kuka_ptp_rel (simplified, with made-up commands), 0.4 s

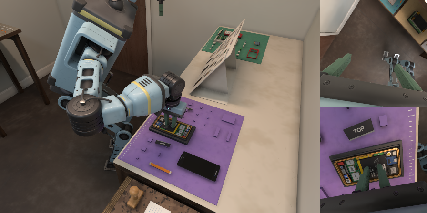R joints 87 87 -58 126 -93 88 -24, 379 -413 31, 0 1 -100, -89 46 0, 20. L joints 48 103 7 123 113 -102 35, 345 430 209, 0 0 -100, 0 -100 0, 110. Torso joints 331. Base. Camera 332 -1022 689, 0 74 -68, 100 0 0

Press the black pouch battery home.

R: PTP_REL {A1 -0.68, A2 -0.16, A3 -0.44, A4 0.06, A5 -0.93, A6 -0.75, A7 0.72}
L: PTP_REL {A1 -0.53, A2 0.34, A3 0.38, A4 -0.07, A5 0.17, A6 0.27, A7 -0.03}
